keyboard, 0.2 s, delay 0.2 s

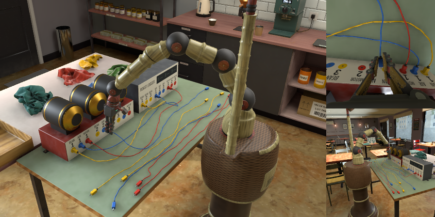R -285 1039 1495, -16 99 7, -42 -1 -91, 13. Base. Camera 1135, 1 51 86, 100 -1 0

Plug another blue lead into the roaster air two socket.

> a3 f8 w5 e2 x13
